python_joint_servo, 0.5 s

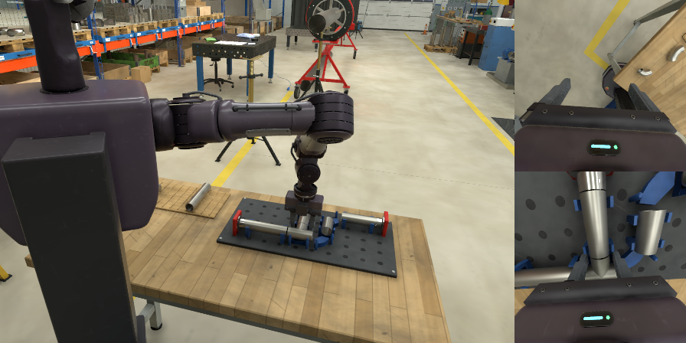R joints 74 122 -109 108 -56 -1 -72, 158 -571 46, 0 0 -100, -56 -83 0, 46. L joints -21 136 23 111 -68 37 136, 440 326 309, 0 0 -100, 0 -100 0, 110. Torso joints 813. Base. Camera -690 -119 713, 85 -30 -44, -32 -95 3
right.servo_j([1.291, 2.131, -1.899, 1.881, -0.981, -0.025, -1.258])
right.gripper.move(0.046)
left.servo_j([-0.362, 2.365, 0.402, 1.935, -1.184, 0.642, 2.375])
left.gripper.move(0.110)
torso.move(0.813)
base.move(0.000, 0.000, 0.000)

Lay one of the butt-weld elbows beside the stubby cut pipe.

right.servo_j([1.274, 2.165, -1.826, 1.917, -1.038, -0.010, -1.248])
